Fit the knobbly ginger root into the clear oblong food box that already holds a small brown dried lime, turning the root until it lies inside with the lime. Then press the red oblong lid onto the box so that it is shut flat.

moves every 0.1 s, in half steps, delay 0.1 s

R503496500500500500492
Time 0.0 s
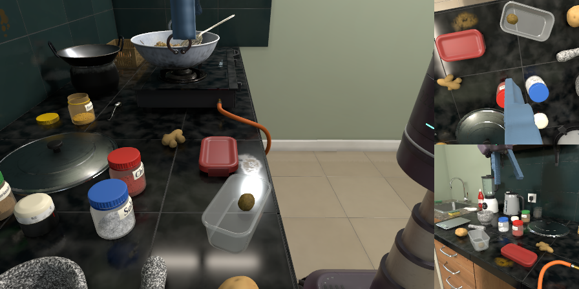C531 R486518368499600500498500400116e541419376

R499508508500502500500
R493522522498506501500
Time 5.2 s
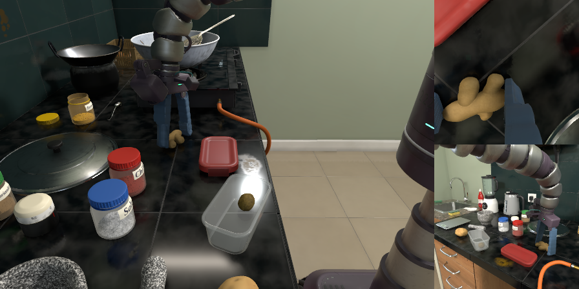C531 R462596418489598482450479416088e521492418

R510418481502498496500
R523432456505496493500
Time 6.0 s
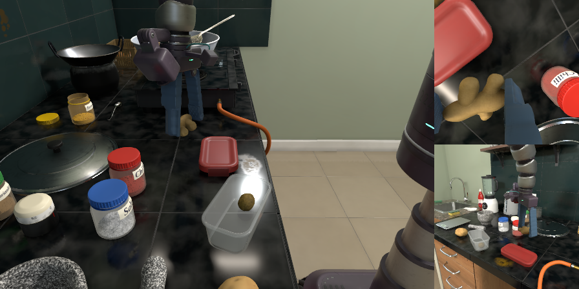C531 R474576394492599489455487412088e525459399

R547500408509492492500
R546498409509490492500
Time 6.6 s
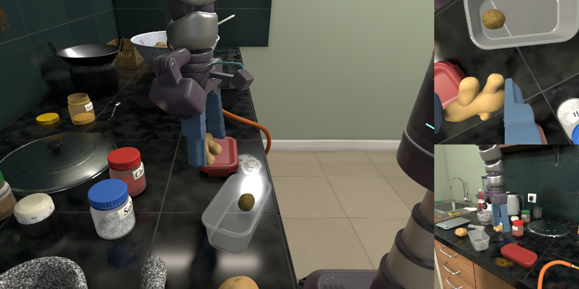C531 R492578362501600502465502407088e530455365

R547500411506492492500
R544500419506492492500
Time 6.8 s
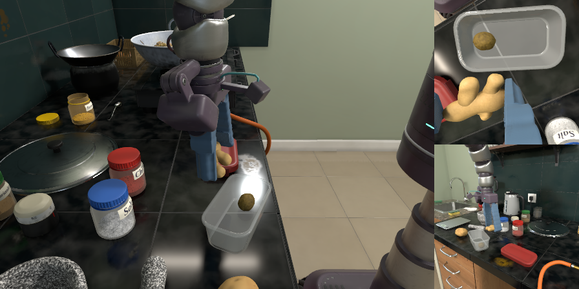C531 R495578354503600505467505406088e532455360

R536500431505492493500
R527500449503496495500
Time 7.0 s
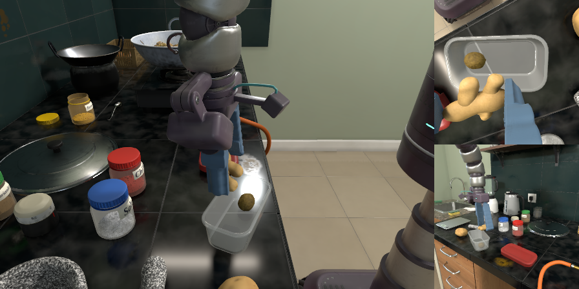C531 R501579343506599509471510405088e535457349

R520498469503498497500
R512496487
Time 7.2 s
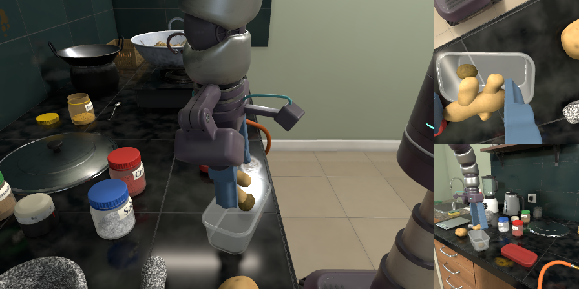C531 R504579339507599510472512405088e535458346

hold
R501496502499500498500
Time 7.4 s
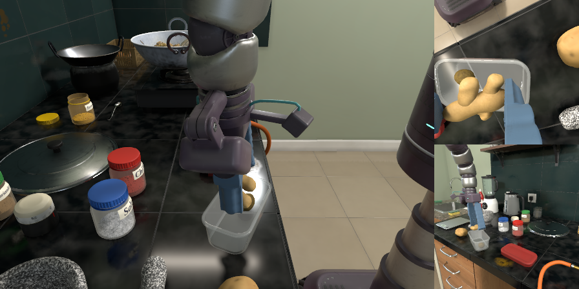C531 R505579337507599511473513405088e536458344

hold
R501498502
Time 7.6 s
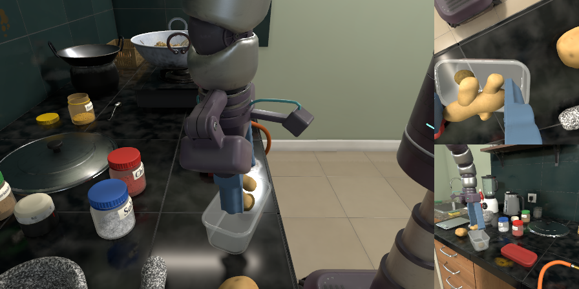C531 R505579337508599511473512404088e536458345

R500512503501500502500
R498530501
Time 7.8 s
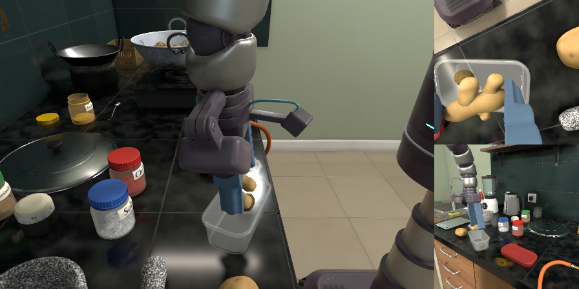C531 R505580337508599511473512405088e536460344

R498542501500500503500
R501546502
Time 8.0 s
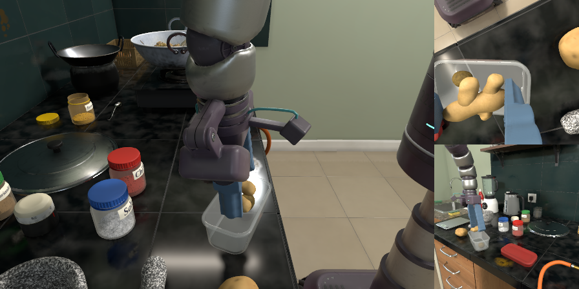C531 R504584337508599512473513405088e535464344

R504544502500500503500
R501538502
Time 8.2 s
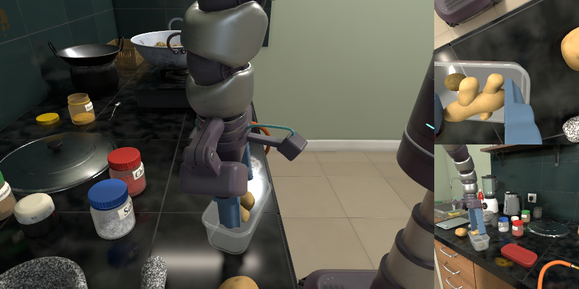C531 R504589337508599511473513405088e534466344

R501530502
R503522503
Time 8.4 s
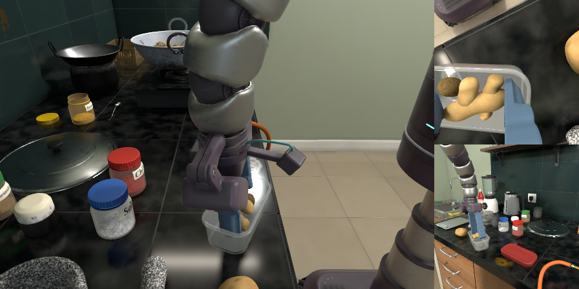C531 R504593337507599512473513405088e534470344

R503516503
R501512502500500500510
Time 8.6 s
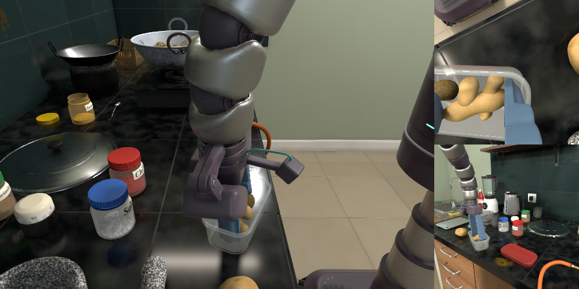C531 R504596337507599512473513405088e533473344

R503506500500500500508
hold
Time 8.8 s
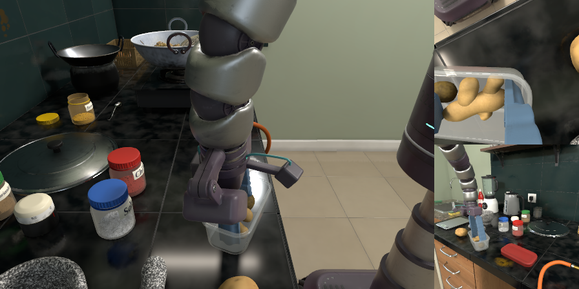C531 R504598337507599512473514405097e533475344

R501498502
hold
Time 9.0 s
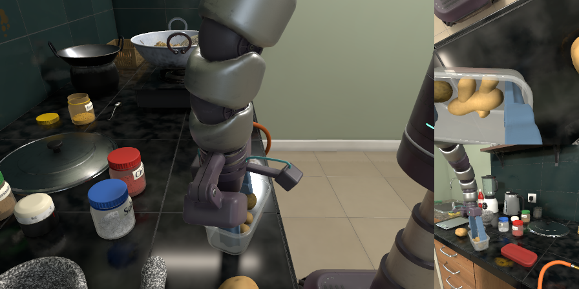C531 R505598337507599512473514405097e533475344

hold
R500476500
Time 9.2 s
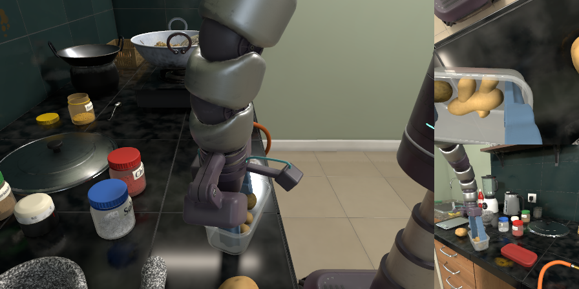C531 R505598337507599512473514405097e533475344

R500454497
R500432494
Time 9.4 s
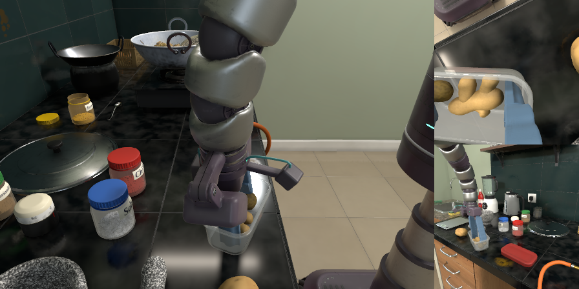C531 R504595336507599512473513405097e534470344

R499424498500502500519
R489426521498514504500
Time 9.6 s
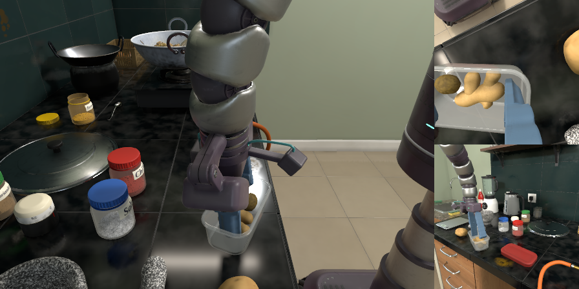C531 R504588336506599511473513405097e535464344

R486442547498528507500
R482466574498538507500
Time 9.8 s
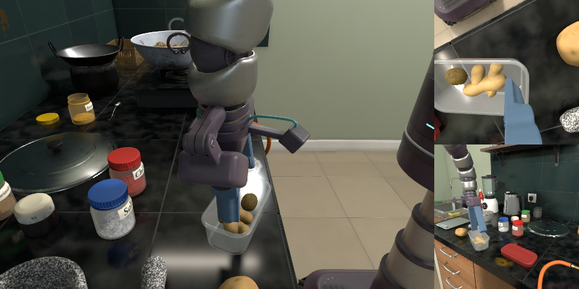C531 R503582337505599510468511406112e536460345

R479486591497546508500
R479496598496548511500
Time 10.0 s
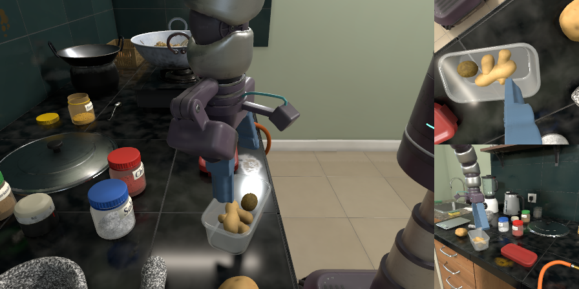C531 R500578348502600508451508413116e534454356

R481494597495548512500
R478492596495548512500
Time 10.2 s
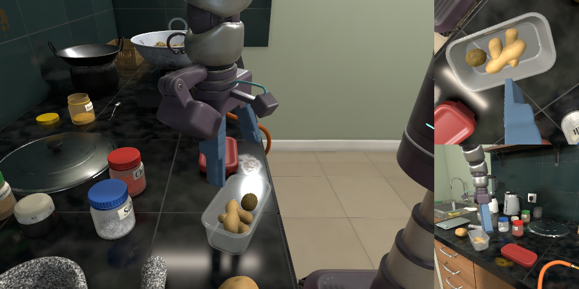C531 R498578358500600505435504424116e533452365

R477492598495550510500
R482496598494550508500
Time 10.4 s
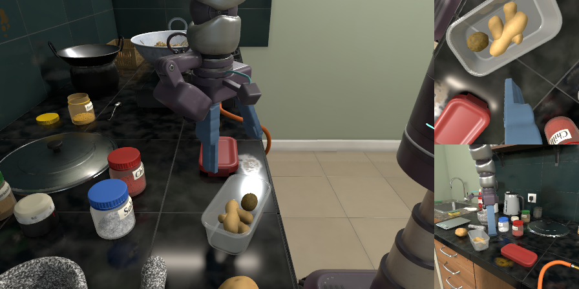C531 R495578366496600503425499434116e533452370

R481496597492548509500
R478494596492548509500
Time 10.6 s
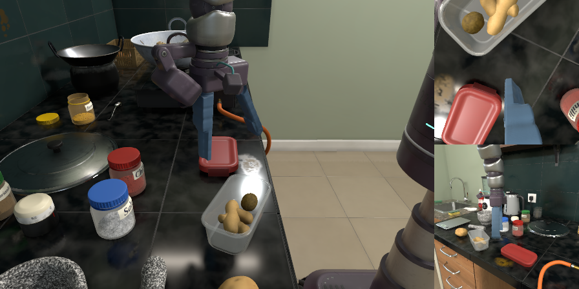C531 R492578379493600500412494454116e532451385

R478496596492548509500
R478504594491546508500
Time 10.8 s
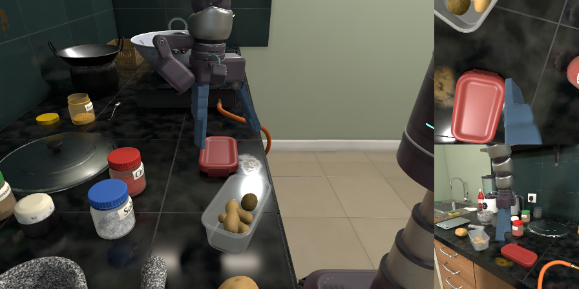C531 R490577388491600498406491467116e532451390

R480514589491544508500
R486530563494532505500
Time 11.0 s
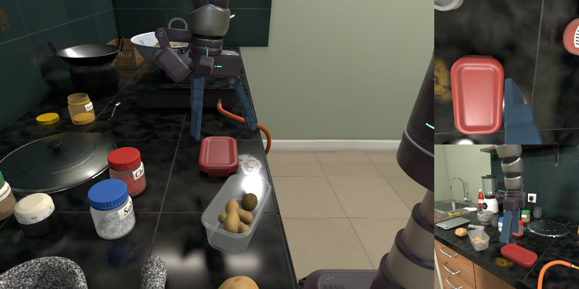C531 R486578400487599495401487489116e531454404

R492542536497520503500
R498538515500508503500
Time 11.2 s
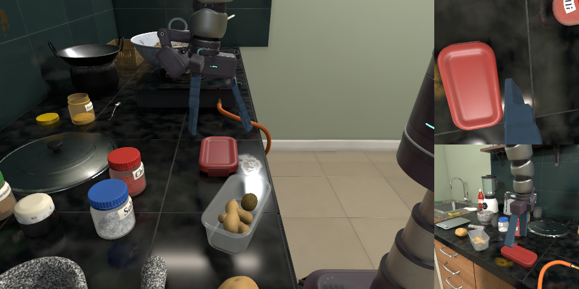C531 R485581406486599494401486498116e531456407

R503526503
R503512497503500503500
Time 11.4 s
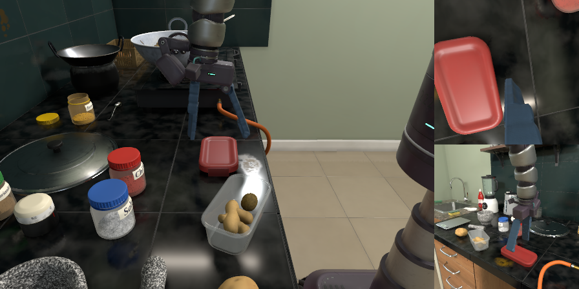C531 R484587408485599494401485503116e530461409

hold
hold
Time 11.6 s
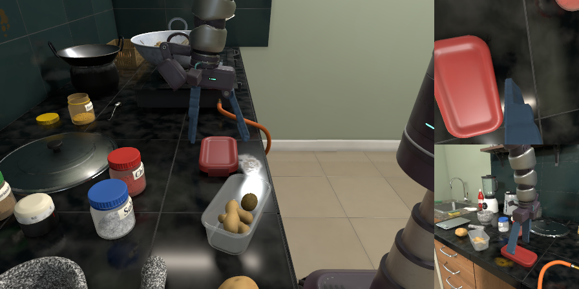C531 R484588408484599494401485503116e530462409

hold
R504516499
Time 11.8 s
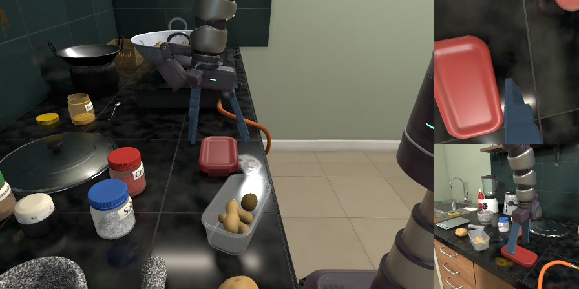C531 R484588408484599495401484503116e530461408

R507534499
R507538499
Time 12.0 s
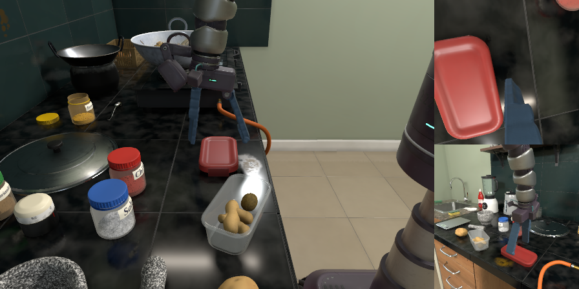C531 R485591408485599495401485503116e529465409

R506532498
R504526499
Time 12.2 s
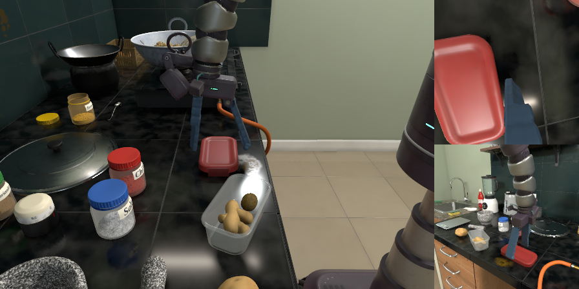C531 R485594408485599495401485502116e529467409

R504518499
R504508499
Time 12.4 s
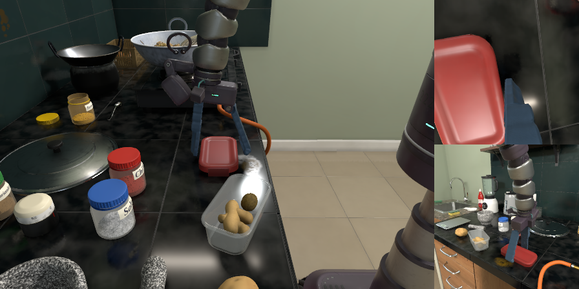C531 R486598408485599495401485502116e529470408

hold
hold
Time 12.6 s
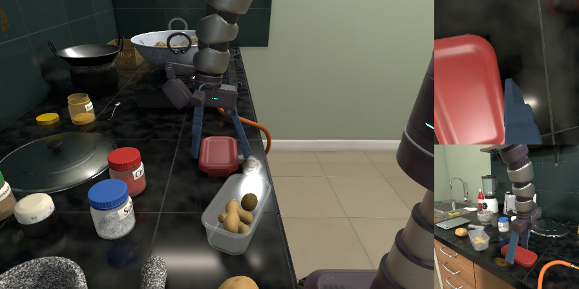C531 R486599408484599495401485503116e528471408

R501496502500500500468
hold
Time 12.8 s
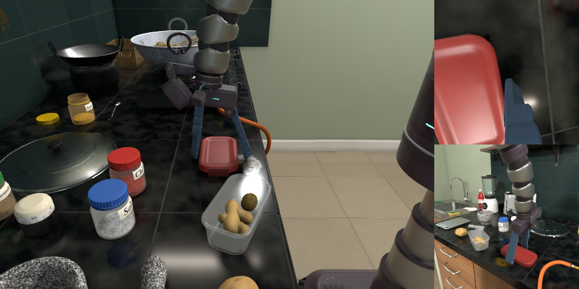C531 R486599408484599495401484503116e529471408

R502498499
hold
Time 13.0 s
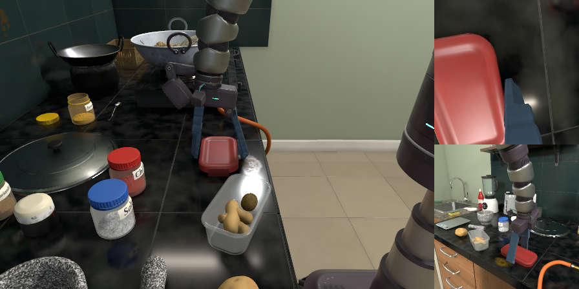C531 R486599408484599495401485502101e528471408

hold
hold
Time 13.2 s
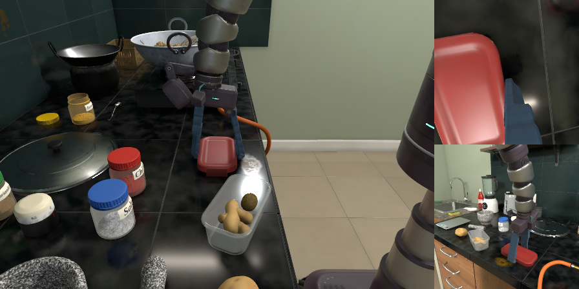C531 R486599408485599495401485502099e528471408

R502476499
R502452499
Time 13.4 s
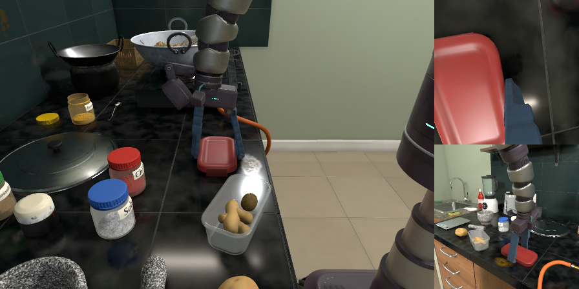C531 R486599408485599495401485502099e528471408

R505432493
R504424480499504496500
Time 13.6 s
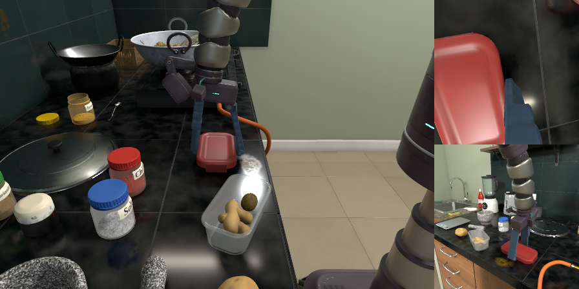C531 R486594408483598495401483503099e530466408

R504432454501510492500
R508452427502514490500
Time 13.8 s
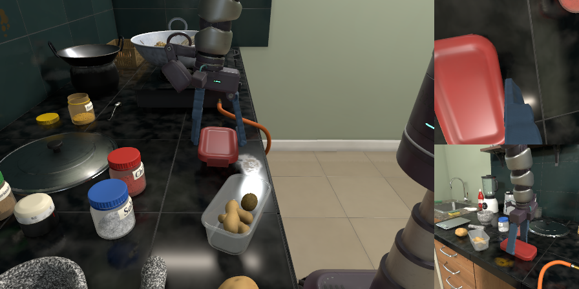C531 R487586406484599495401484504100e531459407

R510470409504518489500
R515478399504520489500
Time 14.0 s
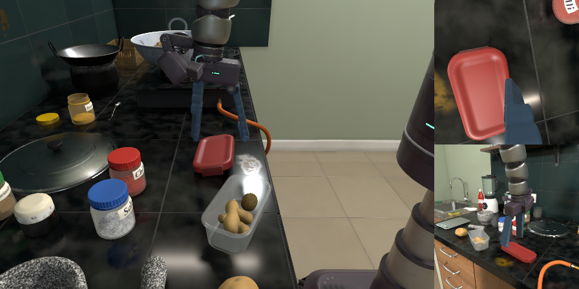C531 R488581396488599498401488511100e531453394

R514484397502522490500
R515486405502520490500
